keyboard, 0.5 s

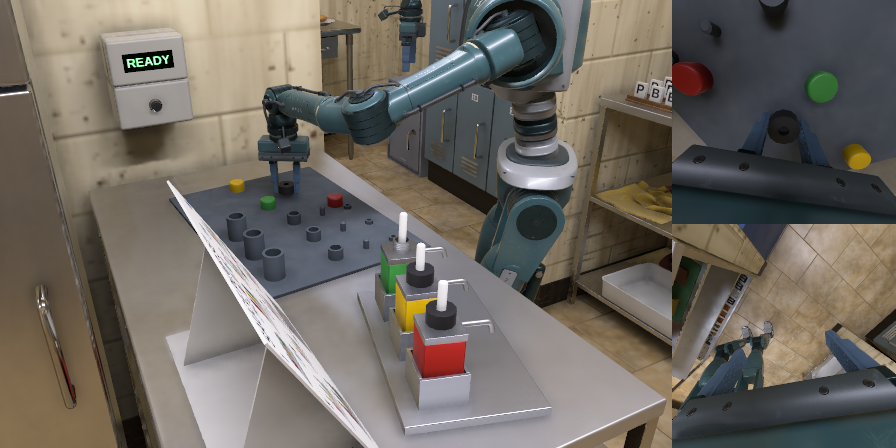R 208 387 1826, 0 100 0, 25 0 97, 110. L -129 560 1313, 0 100 1, -99 0 12, 38. Base. Camera 1475, -1 45 89, 100 2 0

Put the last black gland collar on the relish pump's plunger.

L> d50 r57 s91 q13 x6
